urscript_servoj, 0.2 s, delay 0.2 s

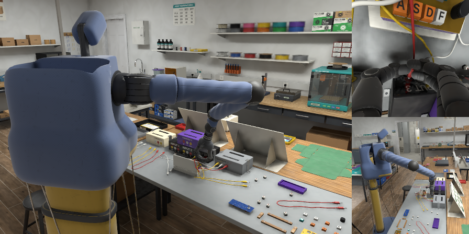R joints 81 67 -113 102 -47 -2 54, 669 -456 31, 11 23 -97, 36 90 26, 0, tips 0 -10 159, 15 1 156, -15 14 162. Torso joints 905. Base. Camera -1071 -642 890, 93 19 -30, 20 -98 -1
servoj([1.4111, 1.1659, -1.9645, 1.7781, -0.8272, -0.0354, 0.9434])
rq_move(255)
set_thumb([0.000, -0.010, 0.159])
set_index([0.015, 0.001, 0.156])
set_middle([-0.015, 0.014, 0.162])
set_torso([0.905])
set_base([0.000, 0.000, 0.0000])

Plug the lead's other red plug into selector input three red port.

servoj([1.4114, 1.1661, -1.9620, 1.7667, -0.8299, -0.0260, 0.9402])
set_thumb([0.000, 0.007, 0.147])
set_index([0.015, -0.005, 0.152])
set_middle([-0.015, -0.007, 0.151])
set_base([0.000, 0.000, -0.0001])
